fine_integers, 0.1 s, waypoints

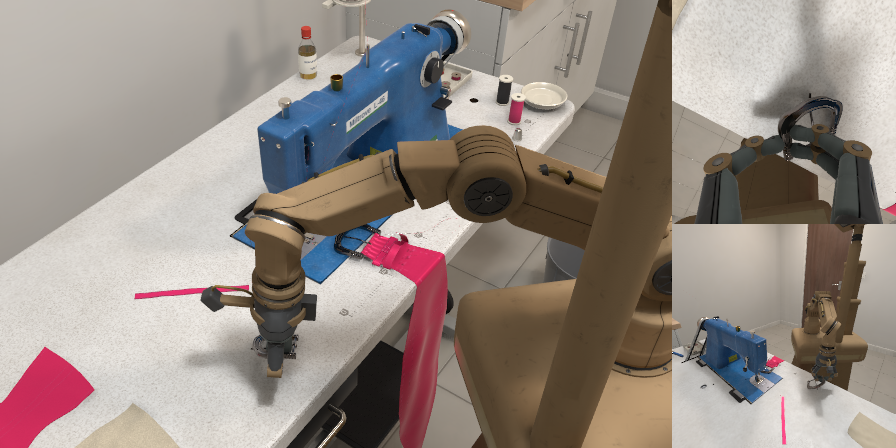R 123 427 801, 1 8 -100, 98 -17 0, 4, tips 0 -7 107, 10 12 109, -10 12 109. Camera -431 420 1506, 75 -10 -66, -14 -99 -2
12286,42691,80059,-23651,-19853,-939,442,0,-691,10669,967,1201,10942,-967,1181,10868

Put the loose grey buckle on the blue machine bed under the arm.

12735,42266,81370,-23036,-20120,-1473,0,0,250,10007,967,105,10292,-967,205,10332
